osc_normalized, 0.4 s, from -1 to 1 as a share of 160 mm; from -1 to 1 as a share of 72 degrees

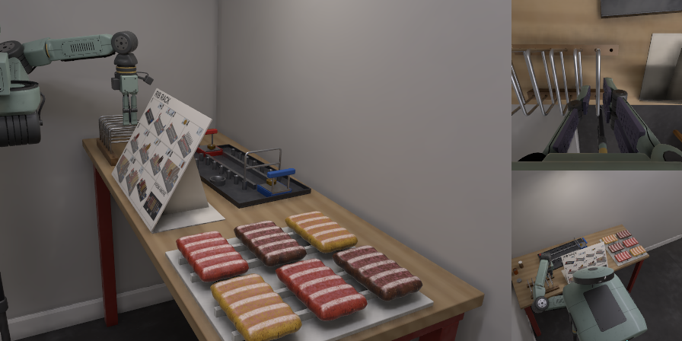R 555 198 132, 1 0 -100, 5 -100 0, 20. Base. Camera 275 -1334 505, 42 84 -34, 90 -43 5

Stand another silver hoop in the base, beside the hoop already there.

[-0.009, 0.008, -0.024, 0.000, 0.000, 0.000, 0.67, 0.000, 0.000, 0.000]
